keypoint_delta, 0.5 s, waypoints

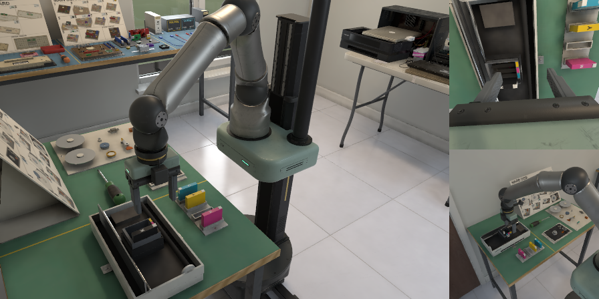R -142 550 664, 0 100 0, 82 0 57, 77. Camera 677, 2 52 85, 100 -3 0

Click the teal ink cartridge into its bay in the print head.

R555536641500501502500501502
